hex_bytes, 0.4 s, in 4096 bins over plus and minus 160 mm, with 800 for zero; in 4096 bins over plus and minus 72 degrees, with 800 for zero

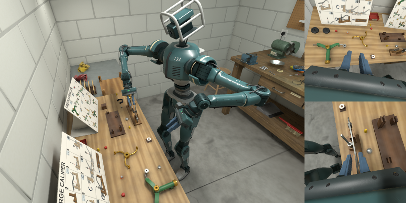R -175 774 1047, 19 85 -49, -93 0 -36, 20. L 72 614 621, -69 72 -7, -10 0 99, 23. Base. Camera 896, -1 58 81, 100 2 0

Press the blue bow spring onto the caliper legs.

80C7FF7D180580080BD0B800800800800800800CB6800800800
